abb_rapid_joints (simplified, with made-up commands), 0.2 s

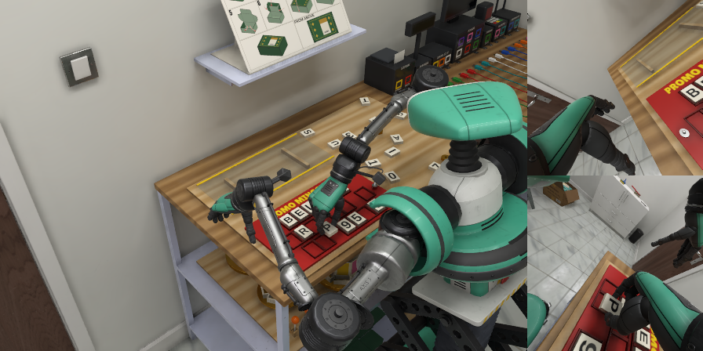R joints 119 9 -97 110 96 -44 13, 320 192 907, 0 0 -100, 1 100 0, 15, tips 15 27 124, 16 68 125, 6 45 63, -10 43 56, -22 42 51. L joints 104 108 -70 126 90 -71 20, 419 414 981, -1 0 -100, -100 0 1, 96, tips 15 12 123, 21 -106 124, 4 -106 125, -13 -107 122, -28 -104 102. Torso joints 163. Base. Camera -390 949 1898, 62 -48 -62, -64 -77 -5
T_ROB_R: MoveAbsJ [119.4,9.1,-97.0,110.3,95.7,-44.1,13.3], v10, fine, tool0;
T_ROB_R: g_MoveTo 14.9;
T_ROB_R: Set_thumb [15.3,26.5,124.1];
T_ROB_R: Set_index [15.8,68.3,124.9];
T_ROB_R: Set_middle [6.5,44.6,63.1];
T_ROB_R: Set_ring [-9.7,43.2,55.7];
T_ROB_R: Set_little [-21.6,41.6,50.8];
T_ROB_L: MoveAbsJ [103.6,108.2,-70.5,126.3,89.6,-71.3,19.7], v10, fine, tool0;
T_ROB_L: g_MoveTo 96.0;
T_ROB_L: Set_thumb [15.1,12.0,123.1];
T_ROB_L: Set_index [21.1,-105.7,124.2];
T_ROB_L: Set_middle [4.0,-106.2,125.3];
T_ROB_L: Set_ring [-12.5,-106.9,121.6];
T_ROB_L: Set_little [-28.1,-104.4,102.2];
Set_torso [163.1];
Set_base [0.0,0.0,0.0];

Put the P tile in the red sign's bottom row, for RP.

T_ROB_R: MoveAbsJ [119.0,6.5,-98.1,108.8,93.6,-42.8,15.2], v80, fine, tool0;
T_ROB_R: g_MoveTo 0.0;
T_ROB_R: Set_thumb [16.2,39.7,120.7];
T_ROB_R: Set_index [17.3,55.4,121.4];
T_ROB_R: Set_middle [6.5,44.1,63.7];
T_ROB_R: Set_ring [-9.9,42.7,55.8];
T_ROB_R: Set_little [-21.1,41.2,51.1];
T_ROB_L: MoveAbsJ [103.6,108.2,-70.5,126.4,89.6,-71.3,19.7], v10, fine, tool0;
